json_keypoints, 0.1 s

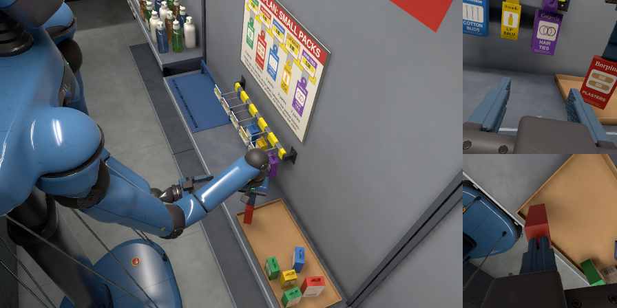R 543 -99 933, 0 0 -100, 84 -54 0, 2. L 451 40 882, 99 -11 0, -11 -99 0, 74. Base. Camera 177 -698 1988, 28 59 -76, 93 -38 4
{"right": {"points": [543.3, -99.0, 1053.5, 534.1, -93.5, 933.4, 552.5, -105.2, 933.5]}, "left": {"points": [332.0, 53.0, 882.1, 446.3, -6.5, 882.0, 456.3, 86.5, 881.6]}, "base": [0.0, 0.0, 0.000]}

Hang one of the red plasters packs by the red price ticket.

{"right": {"points": [531.1, -47.0, 1053.1, 522.7, -42.5, 933.1, 541.0, -50.6, 933.2]}, "left": {"points": [332.0, 52.8, 882.1, 446.3, -6.6, 882.0, 456.4, 86.3, 881.6]}, "base": [0.0, -0.2, 0.000]}
